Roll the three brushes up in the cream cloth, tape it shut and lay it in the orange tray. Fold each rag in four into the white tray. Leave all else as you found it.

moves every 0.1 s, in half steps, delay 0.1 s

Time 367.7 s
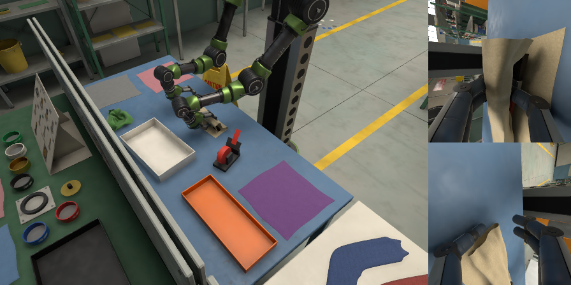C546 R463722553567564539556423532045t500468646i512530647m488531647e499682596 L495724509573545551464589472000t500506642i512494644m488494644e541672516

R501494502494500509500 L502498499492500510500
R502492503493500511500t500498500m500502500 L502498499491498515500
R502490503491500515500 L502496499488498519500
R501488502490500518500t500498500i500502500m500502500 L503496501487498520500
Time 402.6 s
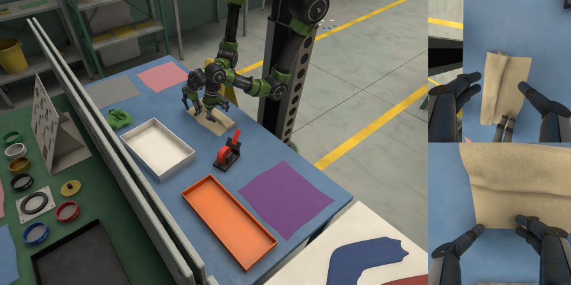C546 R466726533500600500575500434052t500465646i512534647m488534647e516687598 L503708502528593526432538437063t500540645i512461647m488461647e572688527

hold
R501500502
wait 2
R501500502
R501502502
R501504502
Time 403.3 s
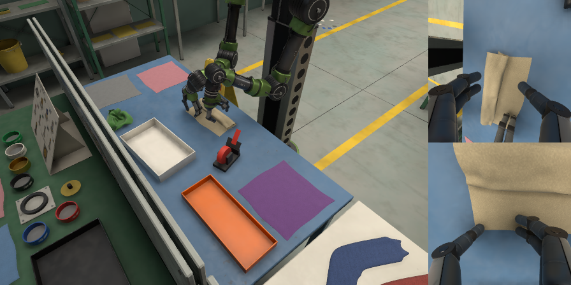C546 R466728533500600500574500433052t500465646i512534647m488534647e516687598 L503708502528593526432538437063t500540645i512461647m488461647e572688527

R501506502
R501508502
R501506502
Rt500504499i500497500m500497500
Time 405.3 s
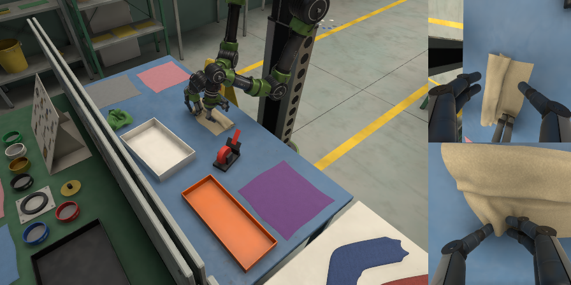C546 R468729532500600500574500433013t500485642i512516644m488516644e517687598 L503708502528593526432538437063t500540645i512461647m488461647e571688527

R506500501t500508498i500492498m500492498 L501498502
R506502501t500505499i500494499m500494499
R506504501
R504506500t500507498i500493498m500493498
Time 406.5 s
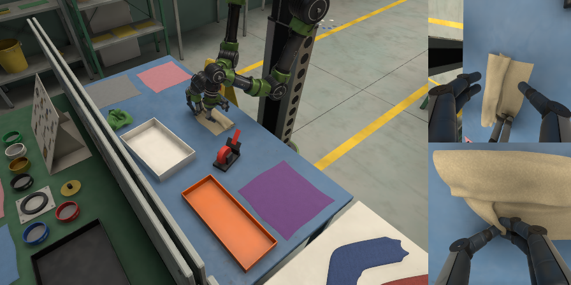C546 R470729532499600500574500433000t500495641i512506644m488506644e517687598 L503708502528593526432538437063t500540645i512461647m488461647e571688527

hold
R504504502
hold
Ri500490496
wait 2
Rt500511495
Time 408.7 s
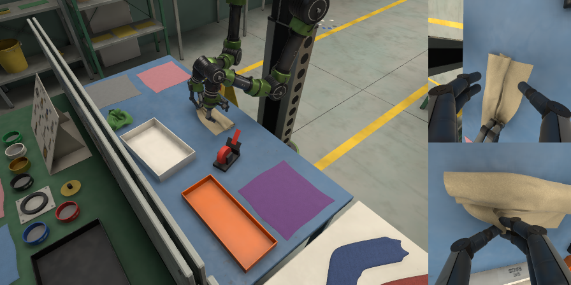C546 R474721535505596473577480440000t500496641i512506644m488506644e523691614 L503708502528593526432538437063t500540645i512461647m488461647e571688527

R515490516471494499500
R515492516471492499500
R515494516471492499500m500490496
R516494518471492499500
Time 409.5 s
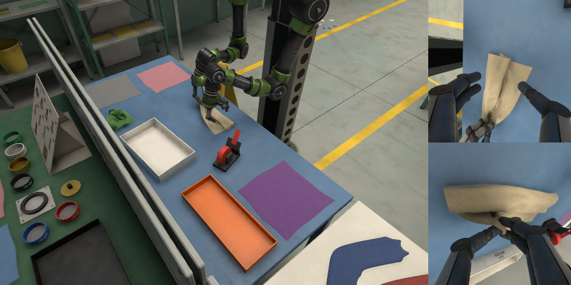C546 R480718540510582443582461458000t500496641i512506644m488506644e534691633 L503708502528593526432538437063t500540645i512461647m488461647e571688527

hold
R504498502496500500500
hold
hold
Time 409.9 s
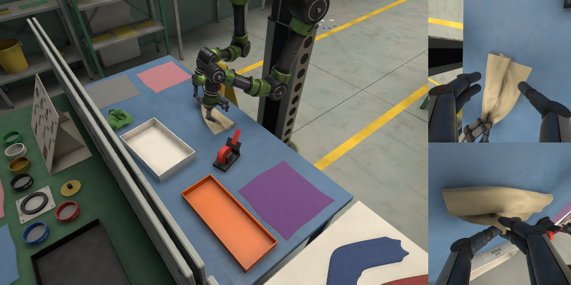C546 R480718541510578439583459461000t500496641i512506644m488506644e537690636 L503708502528593526432538437063t500540645i512461647m488461647e571688527

hold
L499500503
L496502505t500501500i500499500m500499500
L489506509501502502500
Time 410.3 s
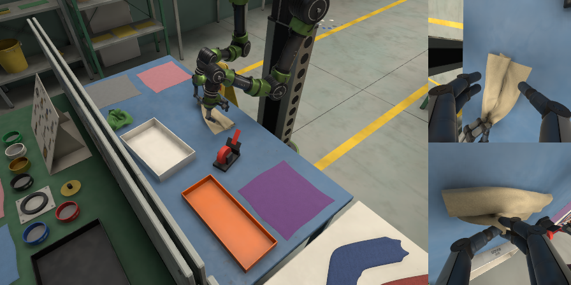C546 R481718541510578438582459461000t500496641i512506644m488506644e537690637 L502708502528593526432538437063t500540645i512461647m488461647e571688527

L483508511502502503500t500502500i500498500m500498500
L478510514503502505500
L475512516504500507500t500502500i500498500m500498500
L473514517506502506500
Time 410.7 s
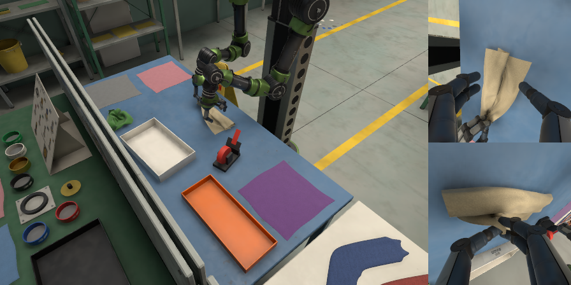C546 R481718541510578438582459461000t500496641i512506644m488506644e537690637 L499710504526593527431537438066t500542645i512459647m488459647e570688527

L474514519506502506500
L472514520506502506500t500501500i500499500m500499500
L474516519t500501500i500498500m500498500
L474516519503500505500
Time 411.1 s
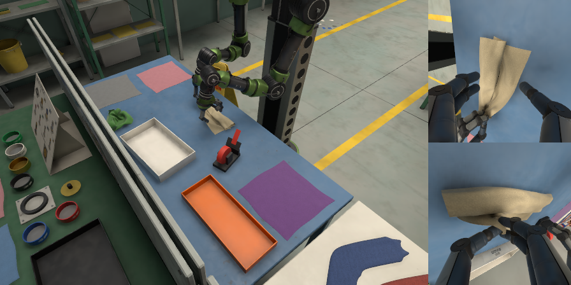C546 R481718541510578438582459461000t500496641i512506644m488506644e537690637 L495712507524593529429537440068t500543645i512458647m488458647e569687527

L477518519505502504500m500499500
L478518521505502504500
L482520523503502505500t500501500m500499500
L484522524503502505500
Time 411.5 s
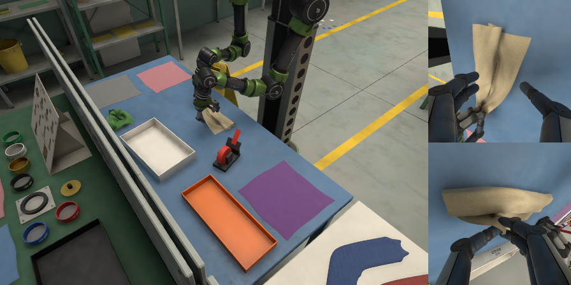C546 R481718541510578438582459461000t500496641i512506644m488506644e537690637 L490715510523592531428537441070t500544645i512457647m488457647e568687528

L487524525
L489524524502502503500
L490524525502504503500t500501500i500499500
L494522525
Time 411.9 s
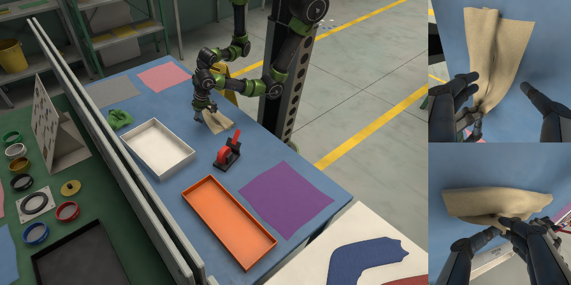C546 R481718541510578438582459461000t500496641i512506644m488506644e537690637 L487719514521592532427537443071t500544645i512457647m488457647e568687529

L500518526
L511514524
L518508524
L525504524501500502500
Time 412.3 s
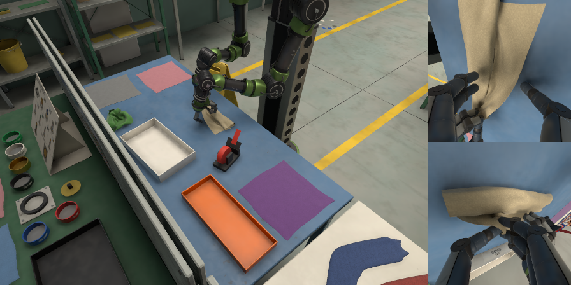C546 R481718541510578438582459461000t500496641i512506644m488506644e537690637 L487723519521592533426537444072t500545645i512456647m488456647e569688530

L528498522i500499500m500499500
L532496520499500503500
L531490516t500501500m500498500
L532488510495500503500i500499500m500499500
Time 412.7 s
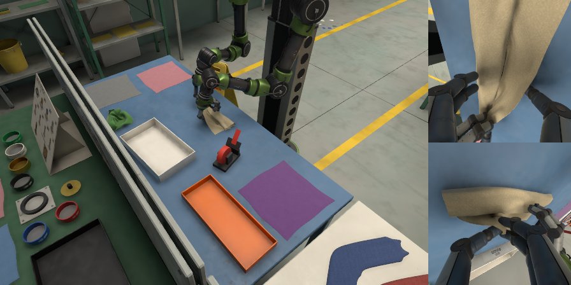C546 R481718541510578438582459461000t500496641i512506644m488506644e537690637 L491723522520592533425536444072t500545645i512456647m488456647e574689532

L533488503493500504500t500502500i500498500m500498500
L533490496490500504500m500499500
L533492489490498504500t500502500m500498500
L533494484490498504500m500499500
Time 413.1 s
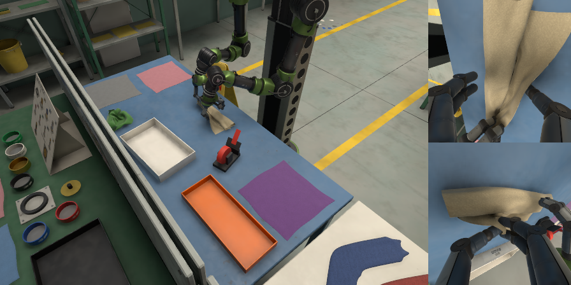C546 R481718541510578438582459461000t500496641i512506644m488506644e537690636 L497721523517594529424531443075t500547645i512454647m488455647e580690533

L532496480489498505500i500499500m500499500
L530498481488500503500m500499500
L526498481489500502500
L520498487492500503500
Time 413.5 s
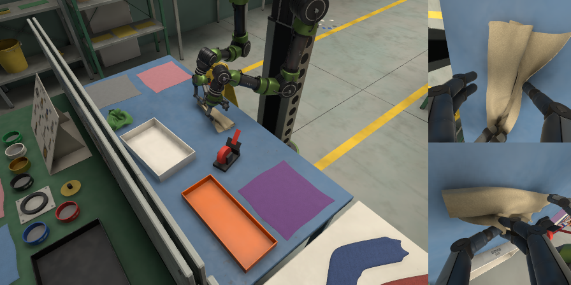C546 R481718541510578438582459461000t500496641i512506644m488506644e537690636 L501721520515596524424527440077t500547645i512454647m488454647e586691534

L514498491
hold
hold
hold
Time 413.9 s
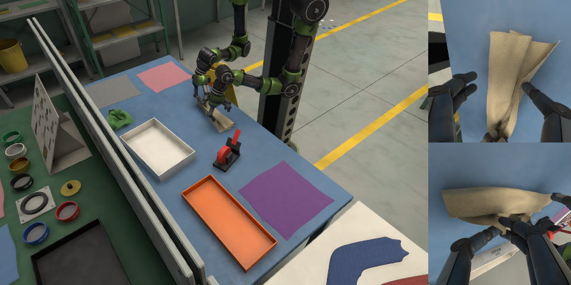C546 R481718541510578438582459461000t500496641i512506644m488506644e537690636 L504721518514597520424524439077t500547645i512454647m488453647e589691535

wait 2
L498500501m500501500
L494500502502502499500t500495500i500503500m500504500
L489502505503504501500t500497500
L486502504504504500500t500497500i500502500m500502500
L484502505506504501500t500492500i500507500m500507500
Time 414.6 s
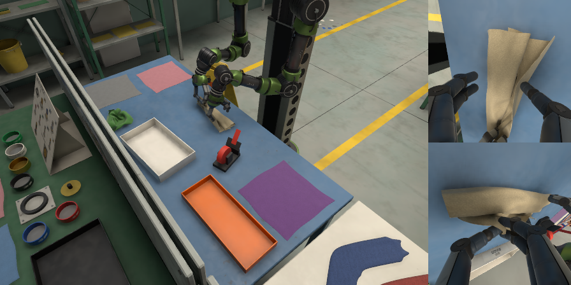C546 R481718541510578438582459461000t500496641i512506644m488506644e537690636 L503721518515597521423524441072t500545645i512456647m488456647e588691535

L484502505506504501500t500496500i500505500m500505500
L484502505t500495500i500505500m500505500
L487502506504502502500i500501500m500501500
L487500506506502501500t500494499i500504499m500504499
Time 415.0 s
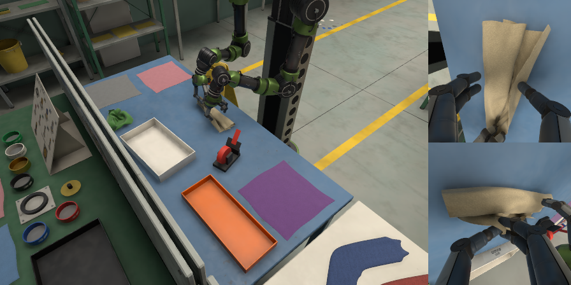C546 R481718541510578438582459461000t500496641i512506644m488506644e537690636 L500722519515596523422526443062t500540646i512460647m488461647e585691534

L488500507t500497500i500503500m500503500
L487500506503502501500t500495500i500505500m500505500
L489500505503502501500t500496500i500505500m500505500
L490500504t500495500i500505500m500505500
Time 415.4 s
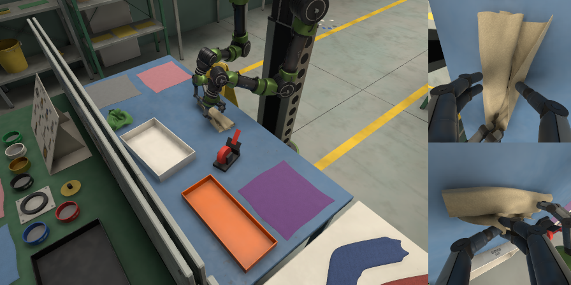C546 R481718541510578438582459461000t500496641i512506644m488506644e537690636 L497722520515596526421527444055t500535645i512464647m488464646e583691534

L492500503t500496500i500505500m500505500
L494500502t500495500i500505500m500504500
L494500502501500502500t500496500i500505500m500505500
L496502500t500495500i500505500m500504500
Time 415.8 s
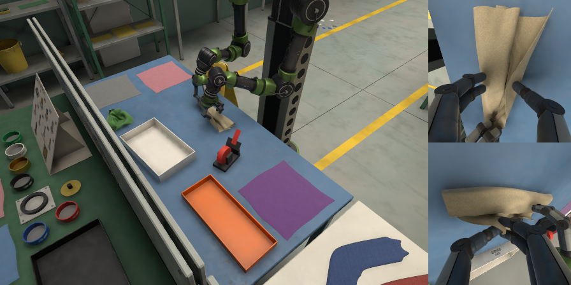C546 R481718541510578438582459461000t500496641i512506644m488506644e537690636 L496722520515595526421527445042t500529645i512470647m488470646e582690533

L494502499t500496500i500505500m500504500
Lt500496500i500505500m500504500
L496500498t500496500i500505500m500504500
L496500498t500496500i500505500m500504500
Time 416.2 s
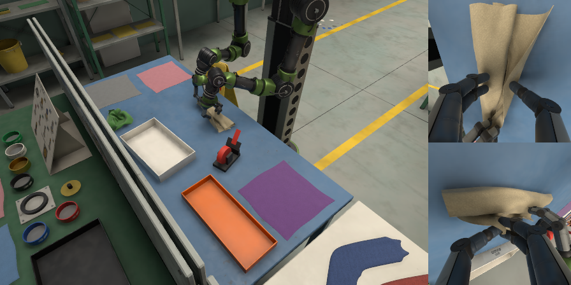C546 R481718541510578438582459461000t500496641i512506644m488506644e537690636 L495723520514595527421527445034t500525645i512475647m488474646e581690533

L496500498t500496500i500505500m500504500
L496500498t500496500i500505500m500504500
L496500498t500496500i500505500m500504500
L496500498t500496500i500505500m500504500
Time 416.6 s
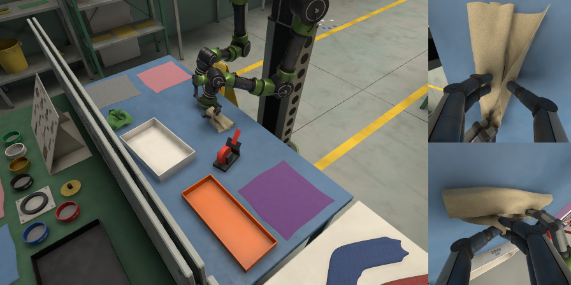C546 R481718541510578438582459461000t500496641i512506644m488506644e537690636 L494723519514595527421527445023t500520645i512481647m488479646e580690533

L496500498t500496500i500505500m500504500
L498502497t500496500i500505500m500504500
L499502498t500496500i500505500m500504500
L499502498t500496500i500506500m500504500
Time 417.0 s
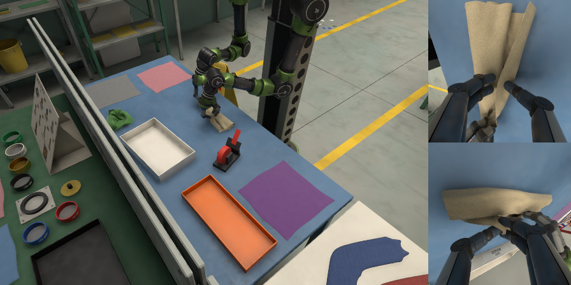C546 R481718541510578438582459461000t500496641i512506644m488506644e537690636 L493723519514595527421527445015t500516645i512485647m488483646e579690533

L497502499t500496500i500505500m500504500
Lt500496500i500505500m500504500
L499500498t500496500i500505500m500504500
Lt500496500i500505500m500504500
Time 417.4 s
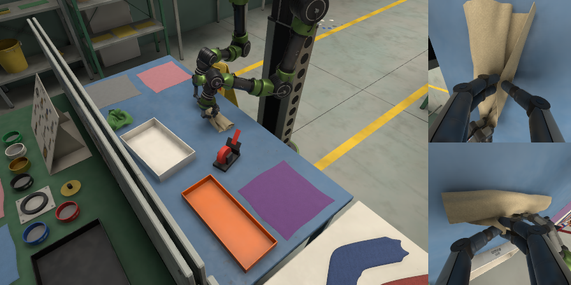C546 R481718541510578438582459461000t500496641i512506644m488506644e537690636 L492723519514595527421527445003t500511645i512493646m488488646e579690532

Lt500496500i500505500m500504500
Lt500496500i500505500m500504500
Lt500496500m500504500
Lt500495500m500505500
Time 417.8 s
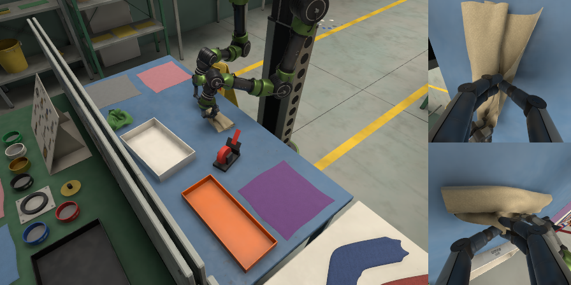C546 R481718541510578438582459461000t500496641i512506644m488506644e537690636 L492723518514595527421527445000t500507645i512497647m488492646e579690532

Lt500495500m500505500
Lm500505500
Lt500497498m500502499
Lt500490495i500509496m500508496
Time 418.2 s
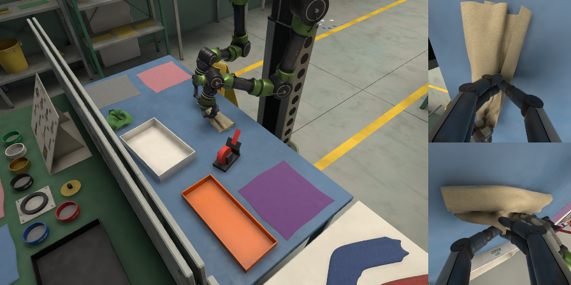C546 R481718541510578438582459461000t500496641i512506644m488506644e537690636 L492723518514595527421527445000t500505647i512497648m488494648e579690532

Lt500484492i500513494m500512494
Lt500481490i500516492m500515493
hold
Lm500512494
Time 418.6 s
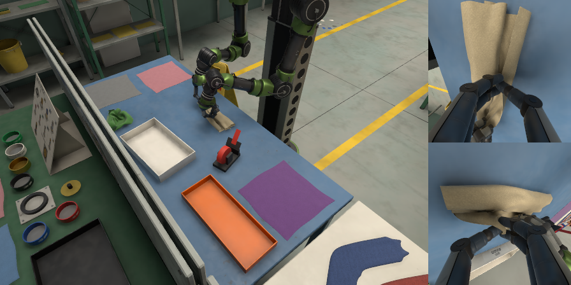C546 R481718541510578438582459461000t500496641i512506644m488506644e537690636 L492723518514595527421527445000t500502645i512498647m488497646e579690532

hold
hold
hold
hold
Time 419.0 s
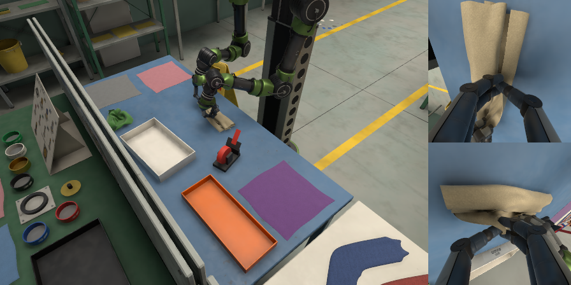C546 R481718541510578438582459461000t500496641i512506644m488506644e537690636 L492723518514595527421527445000t500502645i512498647m488497646e579690532

hold
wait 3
L501498502502500499500
L500496500t500485492i500514493
L499492498502500496500t500491494i500509495m500507496
